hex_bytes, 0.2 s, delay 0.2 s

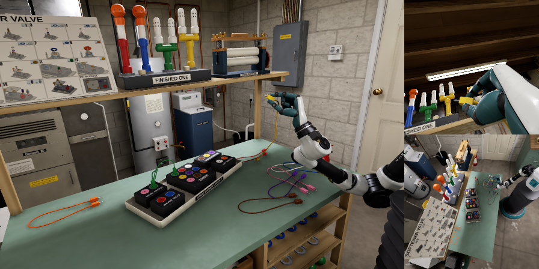R 243 156 811, -85 -30 43, 45 -84 29, 2, tips 15 34 124, 16 56 126, 7 45 63, -10 43 56, -22 42 51. Base. Camera 547, -2 32 95, 100 6 0

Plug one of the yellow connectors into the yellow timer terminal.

8CF9C183575D8E7698FFF800800800800800800800800800800800800800800800800800800
